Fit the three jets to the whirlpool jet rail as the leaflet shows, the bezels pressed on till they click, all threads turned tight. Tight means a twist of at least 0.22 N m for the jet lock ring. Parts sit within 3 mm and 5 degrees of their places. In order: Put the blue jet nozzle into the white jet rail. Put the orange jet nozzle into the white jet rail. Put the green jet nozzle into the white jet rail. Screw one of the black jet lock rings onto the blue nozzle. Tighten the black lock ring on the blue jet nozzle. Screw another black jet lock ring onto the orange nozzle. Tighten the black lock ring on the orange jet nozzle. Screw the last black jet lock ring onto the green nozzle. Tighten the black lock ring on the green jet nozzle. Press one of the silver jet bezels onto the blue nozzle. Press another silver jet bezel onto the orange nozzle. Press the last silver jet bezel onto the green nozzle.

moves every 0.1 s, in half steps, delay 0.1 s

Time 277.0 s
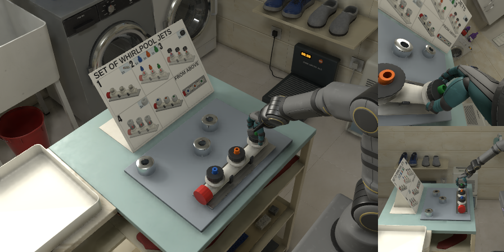C544 R535730469500600499469501595056t512505605i518573606m503574605e580636393

R503498504502446500500
R502498502502444500500
R500498502500442502500
R498498502500440502500
R496496503500440502500
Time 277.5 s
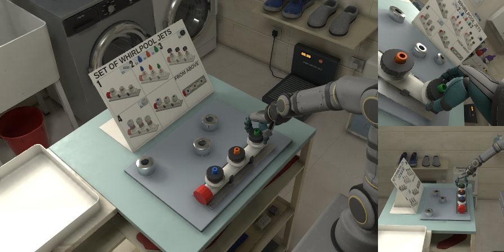C544 R536730469501600500434501575056t512505605i518573606m503574605e587636398

R498496502500420502500
R498498500500394502500
R500498502500368502500
R502498502500354502500
R504500501500350502500
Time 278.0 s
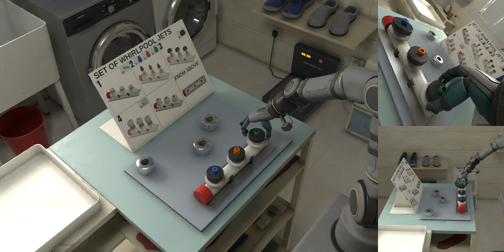C544 R535729469501600500404501529056t512505605i518573606m503574605e590638407

R507502503500348500500
R507502503500348498500
R507504503500348498500
R507504503499350496500
R505504503499350496500
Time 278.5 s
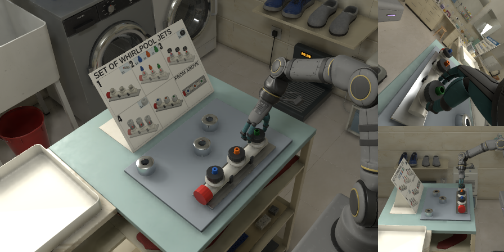C544 R535729469499600501427500432057t512505605i518573606m503574605e590652428

R505502503499382496500
R502502502499426496500
hold
hold
hold
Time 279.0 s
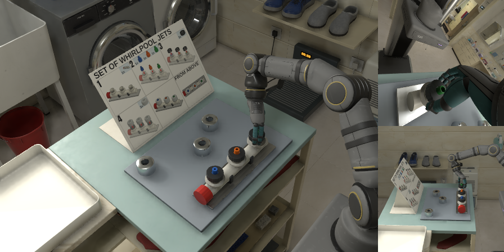C544 R536729469500600500490500400057t512505605i518573606m503574605e581663436

hold
R500500500500504500500t500503500i500497500m500496500
R500500500500506500500t500504500i500496500m500495500
R500498500500508500500t500504500m500495500
R500498502500510500500t500504500i500496500m500495500
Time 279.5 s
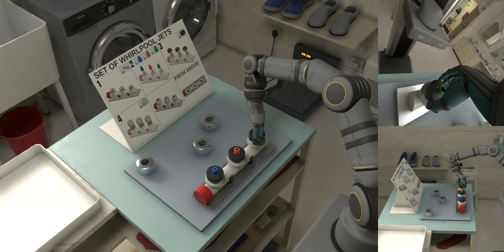C544 R536730469500600500489500401051t513507605i518571606m503570605e581663436

R500500500500512500500t500499500i500496500m500495500
R500500500500518500500i500495500m500499500
R500500500500532500500t501502500i500499500
R500500500500550500500t501509499i500496499m500498499
R498500500502582500500t501514499i499493499m500496499
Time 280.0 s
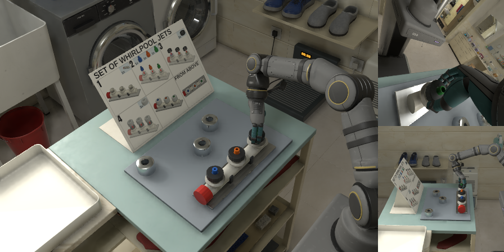C544 R536730469500600500477500403048t512508605i518567606m503568605e582661435

R498498498500614500500t501514499i499492499m500495499
R498498498500636500500t501514499i499490499m500493499
R498498498500646502500
R498498500500650500500t500515498
R498498502500650500500i500492499
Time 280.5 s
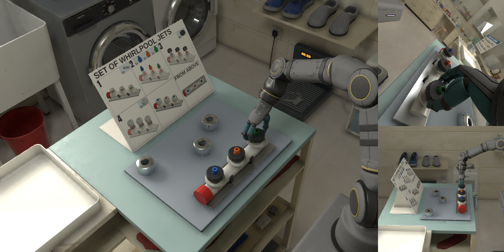C544 R535730469500600500414500449045t513509605i518565605m503566605e591650426

R498500502500650500500
R500500502500648500500
R500498502502632500500
R502500502502614500500
R502500502502598500500
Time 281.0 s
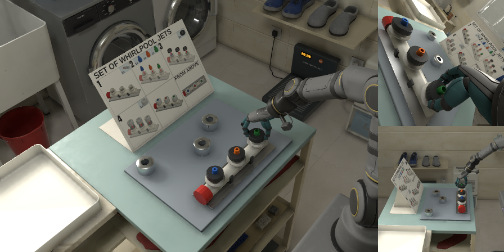C544 R535730469501600499414501551044t511510604i518566605m503567605e589637403

R500500502502584500500
R500498502500570500500t502513499i499490499
R498498500500560500500
R498500500500554500500
R498500500502552500500e467500475
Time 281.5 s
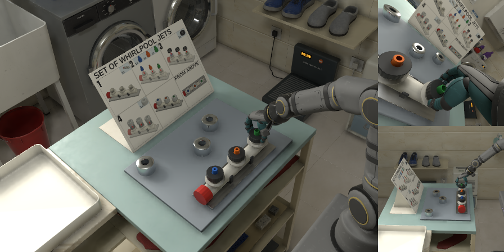C544 R535730469500600499450501587044t512511605i518567606m503568605e584635396

R500500500502554498500
R500500502502570498500
R501498504501590496500
R501498504501608496500
R501498506503624495500
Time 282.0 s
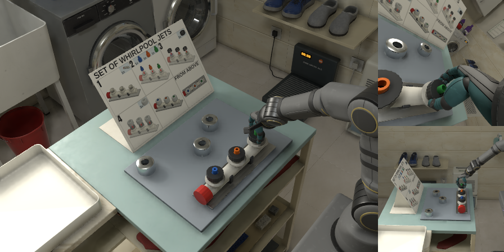C544 R535730470498600498498502600044t512511605i518568606m503568605e576636393

R501498504503638495500
R501498504501646496500
R500498502502650498500
R502500500500650498500
R502500500500648498500
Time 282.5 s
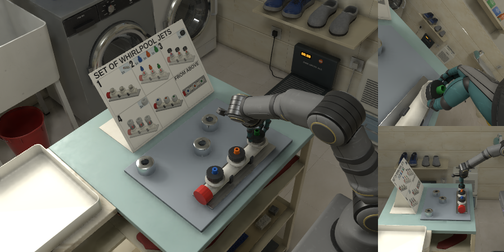C544 R536730470499600501583500556045t513510605i518566606m503567605e557646397

R502500500498648498500
R502500500498648498500
R500500500498650500500
R500500498498650500500
R500500498498648500500
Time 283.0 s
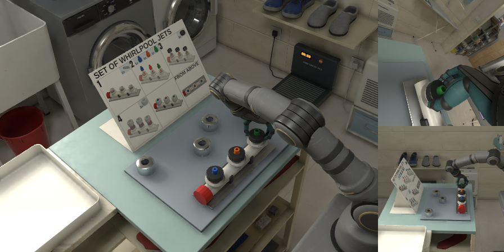C544 R536730470500600501595500468045t510510605i519566606m503567605e547659409

R499498496498632500500t506514498
R500498498498590500500
Rt512513499
hold
Rt514514499i498489498
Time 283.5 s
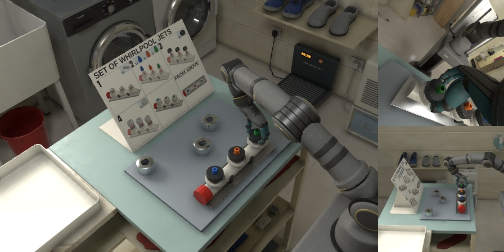C544 R536730469500600500553500415044t508510604i519567606m503566605e549667420

hold
R503498504500502500500t508512499i498491499m500496499
Rt503505500i499496500m500498500
Rt499500500i500501500m500501500
R502496502t499499500
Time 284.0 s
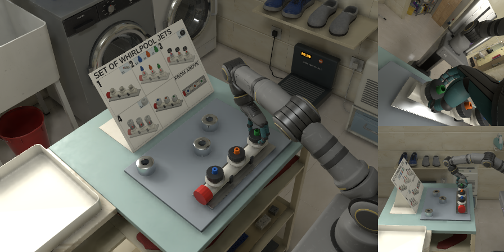C544 R536730470500600500551500414046t510509604i519568606m503567606e549667421

R502494502502498500500t500498500i500502500m500501500
R500480500502476500500t500498500i500502500m500502500
R500466500500448500500t501495500i500505500m500505500
R494454499500414500500t502491500i500509500m500510500
R486448499500388500500t502487500i499513500m500514500
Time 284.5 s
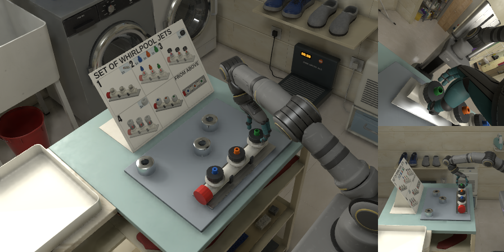C544 R536726470500600500569500427058t510504605i519574606m503574606e549664418

R469450497500372500500t502488499i499513499m500514499
R451456497500364500500
R430472494500362498500
R411486492502362498500
R397498490502362500500
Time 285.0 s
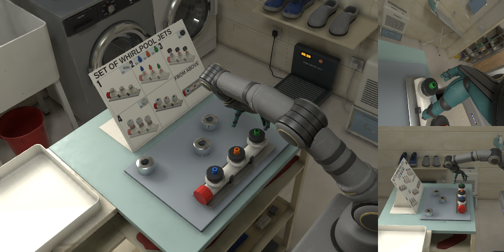C544 R528718469499600500600501499081t512492604i518587605m503587605e548657407

R390504489502362502500
R388506490502362502500
R388506490503362504500
R388506490503362506500
R386506490501362508500
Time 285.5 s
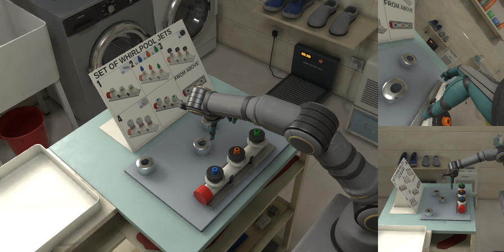C544 R506719468499600500559501581081t512492604i518587605m503587605e550651396

R384506488501364516500
R380508489498364523500
R378508490494372534500
R375510492489382543500
R371512495477412563500
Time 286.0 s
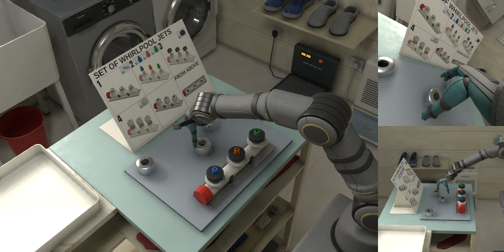C544 R482721465490599493471504596081t512492604i518587605m503587605e556647399

R370516499460444582500
R385530505452472584500
R406546509454488573500
R439558511468498550500
R467562508
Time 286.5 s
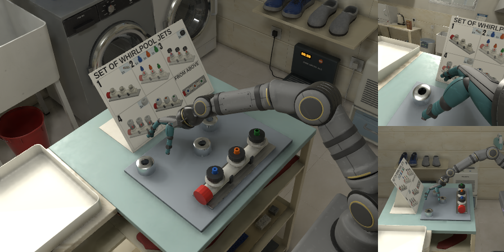C544 R457729463452579461438501578081t512492604i518587605m503587605e562663429

R489548506
R498530502495502507500
hold
R500504502498500502500
hold
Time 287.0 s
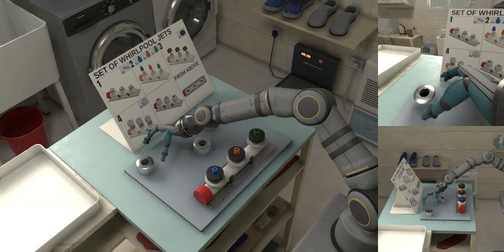C544 R455735463447574459439500579081t512492604i518587605m503587605e563670434

hold
hold
R490516492t500508501i500494501m501494501
R478532482
R469544475t500507500i500495500m500494500
R467544475t500505500i500497500m500495500
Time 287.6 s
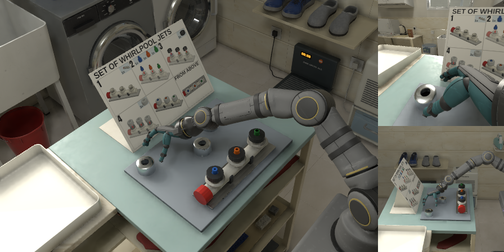C544 R453738462447574459439500579071t513498605i518581606m504582606e560673434

R470540479t500505500i500497500m500495500
R474534482t500506500i500496500m500495500
R483524487t500505500m500495500
Rt500505500i500497500m500495500
Rt500505500i500496500m500495500
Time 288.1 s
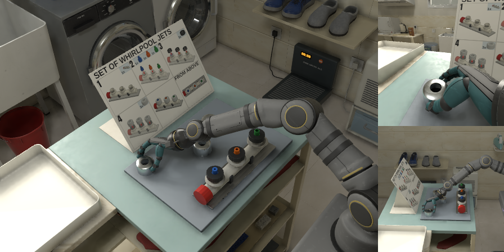C544 R448745458447574459439500579058t513505604i518576606m504576605e556677433

Rt501500500m499500500
Ri500501500
R502494500t500508500i500497500m500497500
R500468500t500516499i500492500m501494499
R500436502t500521498i500488500m501493499
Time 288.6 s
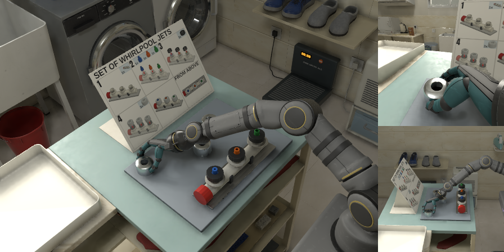C544 R447745458447574459439500579054t513507604i518575606m503574605e556677433

R500400500m500493499
R504376499t501520497i499487499m500491499
R517366493
R536372485
R568404471500502500500
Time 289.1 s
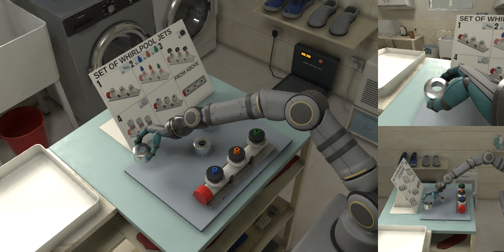C544 R448725457446574459439500579052t512509605i518573605m503573605e559663426

R598440460
R621472450
R632490444500502498500
R636498441
R635502439
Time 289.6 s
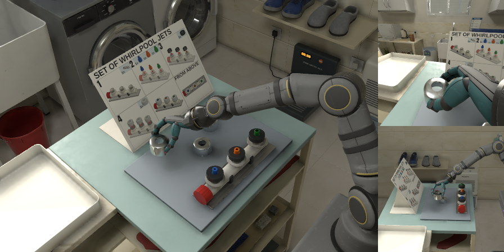C544 R468715449445574460440499580052t512509604i518573605m503573605e580647421

R636502441500500498500
R632504442
R621508448500500500500
R602516455500500500500
R574528468
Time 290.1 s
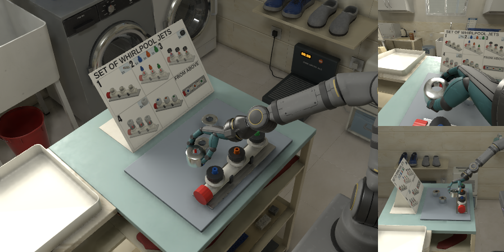C544 R494716437445574461442499581052t512508604i518573605m503573605e603643415

R545534480498500500500
R523530490
hold
hold
hold
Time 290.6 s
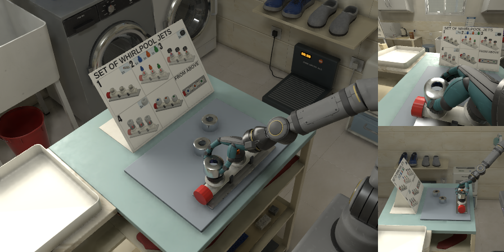C544 R502721434445574461442500581052t512508604i518573605m503573605e608646416

hold
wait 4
R502502502502500498500
R504504501503500493500
R504510501
R502514502
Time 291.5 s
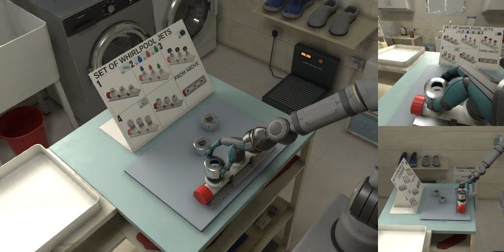C544 R502721434446575461442500581052t512508604i518573605m503573605e608645416

R500516502
R500516502
hold
R500506500
hold
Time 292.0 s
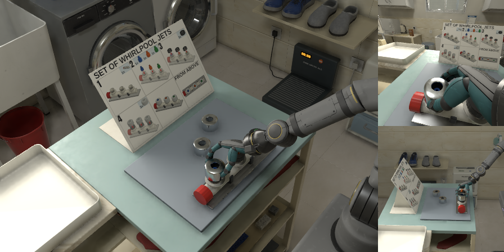C544 R502724434447576462442501581052t512508604i518573605m503573605e607645417

hold
hold
R498516502t503532493i500480498m500488498
R498532502t505545484i500470494m500483496
R500540502t505546483i499469494m501482496
R500538500t505547482i499468493m501481496e491520530
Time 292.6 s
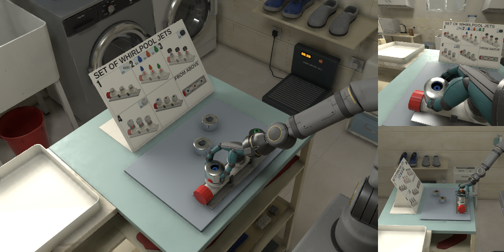C544 R502727434447576462442501581051t513510605i519573605m503573605e606647419

R500534500i499467493e490516524
R500530500
R500528500
R498522498
R496512499
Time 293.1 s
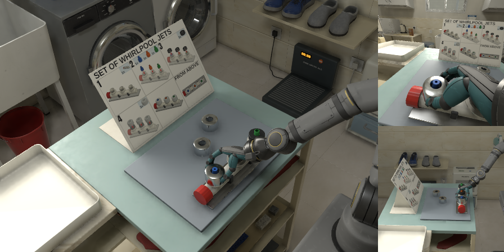C544 R503731434446575462442499581050t518509605i521573605m504572605e606650424

R496502499
R495494497
R495488497
hold
R498492498
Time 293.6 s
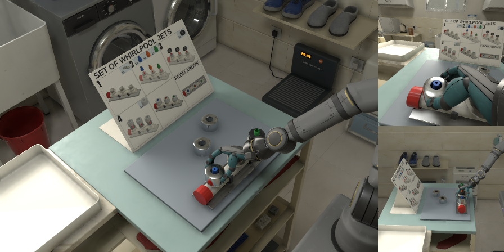C544 R503730434447576462442500581051t514509605i519573605m502572605e605649421

Rt505547481i498468493
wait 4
R498494500t503526495i499483499m501490499
R498492500t500499500i500499500m500499500
R498490500i500501500m500501500
R500486502t500499500i500501500m500501500
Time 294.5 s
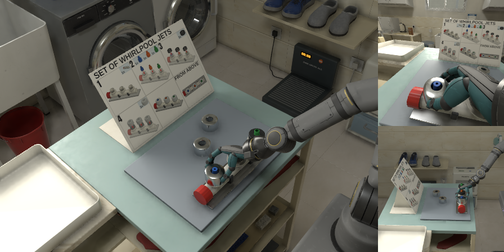C544 R502730434447576462442501581054t513507605i519574606m502573605e605648421

R501464506t501499500i500502500m500502500
R501442518t501499500i500502500m500502500
R505436548500506500500t501492499i500508500m501508500
R509446582500514500500t500487499i499510500m501513500
R510468614500520502500t499486499i499510499m501513500
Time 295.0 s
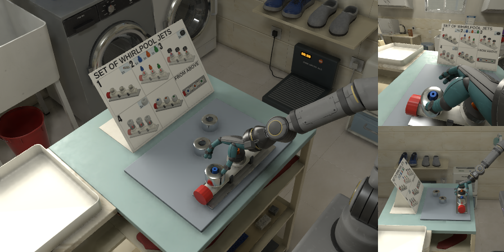C544 R503721438447576463443500582066t514502604i519581606m502579606e607645416

R511486630500522502500i499506498
R513500638500524502500t500497500
R513508640500524500500m501500499
R513510640500524500500i500501500m501497500
R513510640500524500500t500501500i500501500
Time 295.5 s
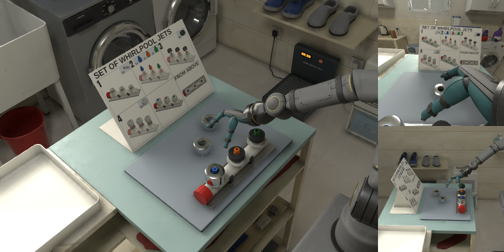C544 R505719466441575471457500590081t513491604i518586605m503589605e604647420

R513510640500524500500
R515510640500524502500
R513514638502524502500
R514522634502524500500
R510544612502520500500
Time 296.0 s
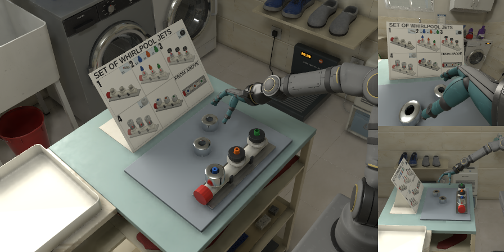C544 R508722494436575481472500596081t513492604i518587605m504587605e598654429

R507566584502516500500
R505574550
R502568524
R499546508
hold
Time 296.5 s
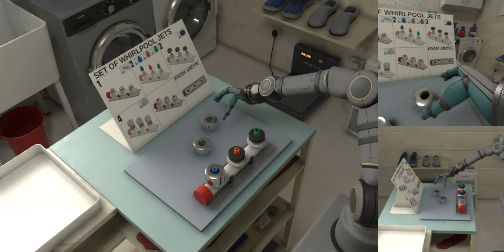C544 R509734505435575486478500598081t513492604i518587605m504587605e595663437

R500510500500500500500
hold
R500500500
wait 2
R485516497t500508501i500496500m500496500
R472532493i500496500
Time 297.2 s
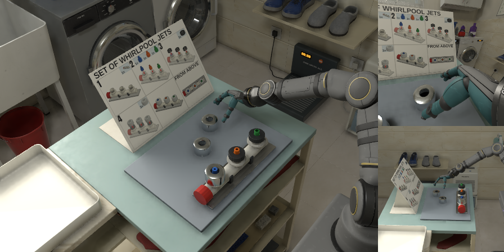C544 R509735505435575486478500598081t513492604i518587605m504587605e595664438

R462544491i500497500m500496500
R462546491t499504500i500501499m500495500
R466540492t499504500m500495500
R470536493t500504500m500495500
R479524496t500504500i500508498m500495500
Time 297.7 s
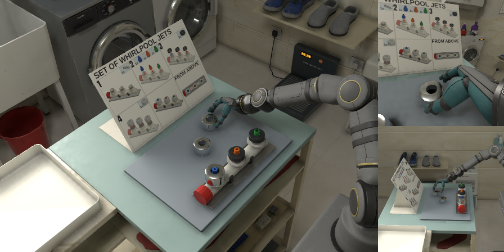C544 R503743504435575486478500598066t513501605i517579607m504580605e591668440

Rt500504500m500495500
Rt500504500m500495500
Rt500504500m500495500
Rt500499500m499500500
R500494498t500507500i500495502m500498500
R500470498t501515499i500490502m500495499
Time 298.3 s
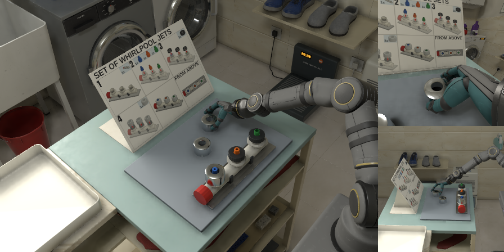C544 R500746503435575486478500598062t513506605i518587605m504574606e589671441

R500440500t501520498i500488503m500493499
R500406500t500516498i500491502m500492499
R500384498t500516498i500491501m500487499
R504372489m501487498
R510374474500498500500i499493500
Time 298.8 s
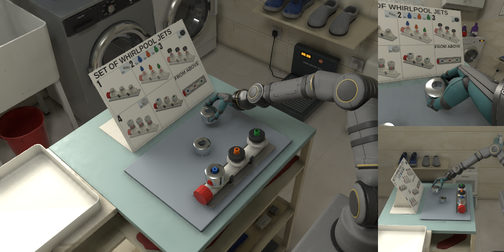C544 R500734503435575486479500598054t513510605i518578607m503575605e588663437

R520400443500490500500t500517497
R533434413500482500500
R543466389500476500500
R547486378500474500500
R546496374498472500500
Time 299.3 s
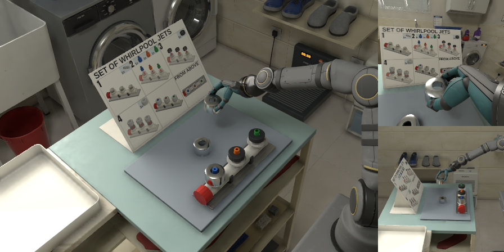C544 R506715489437575481470499596053t513510604i517576607m503574605e598648423

R546500372498472500500
R546500372498472500500
R546500374500474500500
R542506387500476500500
R536516406500478500500
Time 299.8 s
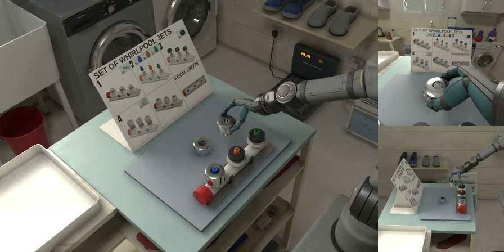C544 R514715466440575471456500590053t513510604i517576607m503574605e611646416

R525528435t499518498i500496501
R515534459
R506528479
hold
hold
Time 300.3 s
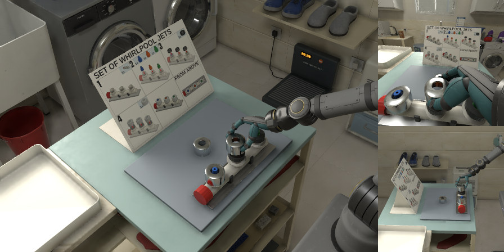C544 R519720452443575465448500585054t512510605i517577607m503574605e620649413

hold
hold
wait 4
R502504502499500504500
R504508499499500506500
R504512499499500506500
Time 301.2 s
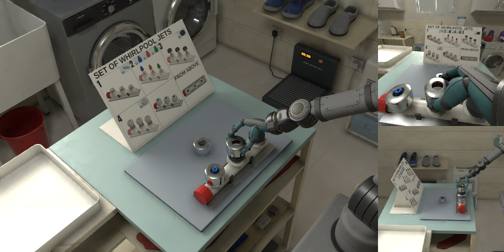C544 R519721452443574465447499585054t512510605i517577607m503574605e621649413

R504514499
R502516498
R500518500
hold
hold
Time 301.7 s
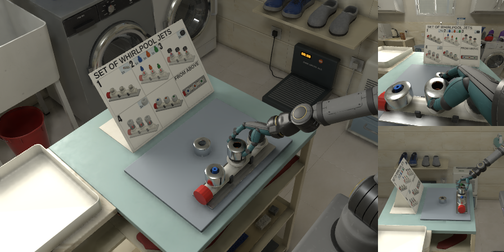C544 R520724451441573465448498585054t512510605i517577607m503574605e624653416

hold
hold
R500516500t500523496i500492500m501487498
R500532500t502537489i500480499m501482496
R500542500t503544484i499475498m501479495
R498538502t504545483i499476498m500477495
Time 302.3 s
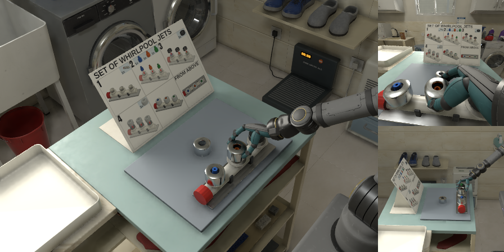C544 R520726451441573465448499585052t512510605i518575607m504574605e624655418

R498534502i499476497m500476495
R500530502
R500528500
R498524500t503544482i498474497m499479496
R496512501
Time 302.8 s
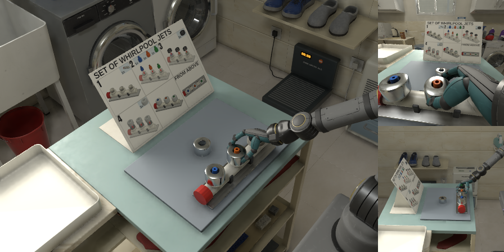C544 R520731451441573465447497585051t517511605i520575607m505574605e625659422

R496502501
R496494501
R496488501
R498490500
hold
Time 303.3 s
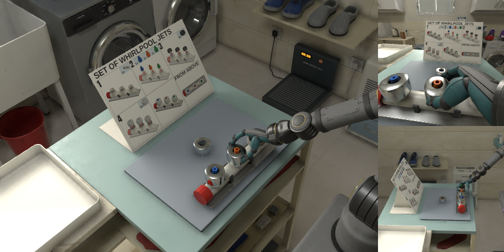C544 R520731451441573465447498585051t515511605i519575607m503574605e624658421

hold
hold
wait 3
R500494502t502525495i499486500m501489499
R501492504t501500500i500499500m500499500
R500490502t500499500i500501500m500501500
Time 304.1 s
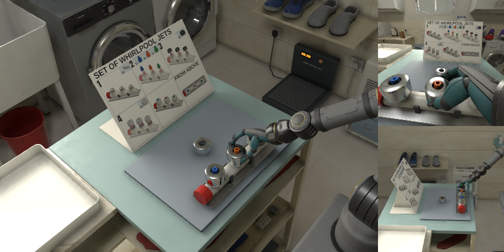C544 R519730451441573465448498585051t514511605i518575607m502575605e624657421

R500486502t501499500i501502500m500502500
R501462504t501500500i500502501m500502500
R494440513500498500500t501499500i500503501m500503500
R477432541498488502500t500492499i500507499m501508500
R454442571495478505500t499484499i500508498m501513500
